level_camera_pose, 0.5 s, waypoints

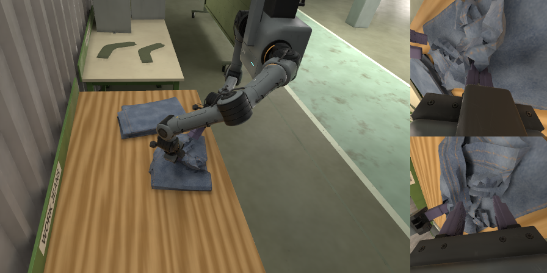R 49 916 1094, -42 74 -52, 47 67 58, 52. L -17 924 938, 21 85 48, -36 52 -78, 5. Base. Camera 1810, 7 64 77, 99 -12 0
R512729523458574448547567558052 L496731485521585548464552422005 B500500500

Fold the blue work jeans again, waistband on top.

R512729523457574448546567558052 L495731484522585548464553423004
